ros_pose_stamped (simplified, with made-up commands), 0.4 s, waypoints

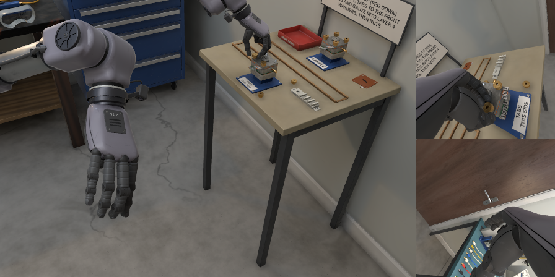R 339 -368 291, -13 -48 -87, 90 -42 10, 96, tips 15 -12 123, 26 105 124, 5 106 125, -16 106 122, -40 102 103. L 218 492 107, -1 0 -100, -95 -32 1, 20, tips 15 -29 125, 22 -65 126, 5 -65 125, -11 -40 66, -27 -38 59. Base. Camera 700 -662 797, -37 65 -66, 86 52 3
right_pose: {position: {x: 0.3385, y: -0.3677, z: 0.2914}, orientation: {x: 0.820, y: 0.511, z: -0.188, w: 0.176}}
right_gripper: {position: 0.0960}
right_thumb: {thumb_x: 0.0150, thumb_y: -0.0121, thumb_z: 0.1231}
right_index: {index_x: 0.0259, index_y: 0.1054, index_z: 0.1244}
right_middle: {middle_x: 0.0050, middle_y: 0.1063, middle_z: 0.1253}
right_ring: {ring_x: -0.0161, ring_y: 0.1062, ring_z: 0.1217}
right_little: {little_x: -0.0397, little_y: 0.1020, little_z: 0.1032}
left_pose: {position: {x: 0.2181, y: 0.4924, z: 0.1070}, orientation: {x: 0.813, y: -0.583, z: -0.004, w: 0.003}}
left_gripper: {position: 0.0204}
left_thumb: {thumb_x: 0.0147, thumb_y: -0.0293, thumb_z: 0.1246}
left_index: {index_x: 0.0220, index_y: -0.0647, index_z: 0.1255}
left_middle: {middle_x: 0.0050, middle_y: -0.0646, middle_z: 0.1254}
left_ring: {ring_x: -0.0113, ring_y: -0.0402, ring_z: 0.0660}
left_little: {little_x: -0.0270, little_y: -0.0376, little_z: 0.0592}
base: {forward: 0.0000, left: 0.0000, turn_left: 0.000}

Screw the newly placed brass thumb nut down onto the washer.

right_pose: {position: {x: 0.3386, y: -0.3680, z: 0.2915}, orientation: {x: 0.820, y: 0.511, z: -0.188, w: 0.176}}
right_thumb: {thumb_x: 0.0150, thumb_y: -0.0120, thumb_z: 0.1231}
left_pose: {position: {x: 0.2213, y: 0.4936, z: 0.1070}, orientation: {x: 0.986, y: -0.167, z: 0.001, w: 0.000}}
left_gripper: {position: 0.0203}
left_thumb: {thumb_x: 0.0142, thumb_y: -0.0287, thumb_z: 0.1247}
left_index: {index_x: 0.0217, index_y: -0.0646, index_z: 0.1256}
left_middle: {middle_x: 0.0050, middle_y: -0.0650, middle_z: 0.1255}
left_ring: {ring_x: -0.0114, ring_y: -0.0402, ring_z: 0.0662}
left_little: {little_x: -0.0273, little_y: -0.0377, little_z: 0.0590}
